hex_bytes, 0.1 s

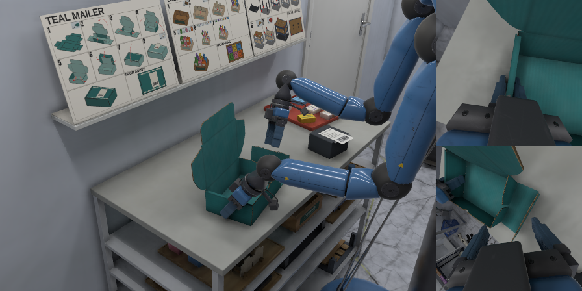R 194 714 1335, -21 89 -40, -11 39 92, 94. L 31 815 1066, -52 83 19, 48 10 87, 18. Base. Camera 840, 0 48 88, 100 0 0

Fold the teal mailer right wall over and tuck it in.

7E88597FF88E82A96D000800800800800800800D4E800800800
